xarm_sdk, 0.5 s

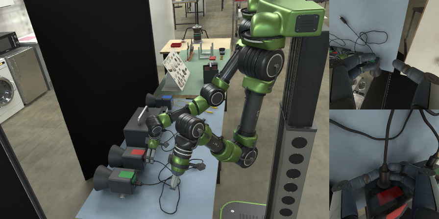R 591 147 56, 14 42 -90, -12 91 40, 14, tips 0 -16 128, 12 15 129, -12 15 130. L 363 469 292, 25 -26 -93, 8 97 -25, 32, tips 0 25 130, 12 -24 130, -12 -24 130. Base. Camera 165 1146 983, 26 -83 -49, -96 -24 -10
right.set_servo_cartesian([591.3, 146.7, 55.6, 155.8, 10.0, -177.0])
right.set_gripper_position(94)
right.move_thumb(0.0, -15.8, 127.6)
right.move_index(11.5, 15.5, 129.5)
right.move_middle(-11.5, 15.1, 129.7)
left.set_servo_cartesian([363.3, 468.9, 291.5, -165.1, 15.3, 179.0])
left.set_gripper_position(217)
left.move_thumb(0.0, 25.4, 129.7)
left.move_index(11.5, -24.0, 130.4)
left.move_middle(-11.5, -23.7, 130.5)
base.move(0.0, 0.0, 0.0)

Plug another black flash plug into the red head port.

right.set_servo_cartesian([607.0, 146.2, 55.7, 155.8, 10.1, -177.0])
right.set_gripper_position(0)
right.move_thumb(0.0, 3.9, 114.8)
right.move_index(11.5, -3.4, 117.7)
right.move_middle(-11.5, -3.8, 117.8)
left.set_servo_cartesian([362.6, 468.8, 291.7, -165.1, 15.3, 179.0])
left.set_gripper_position(214)
left.move_thumb(0.0, 25.4, 129.8)
left.move_index(11.5, -24.1, 130.3)
left.move_middle(-11.5, -23.5, 130.6)
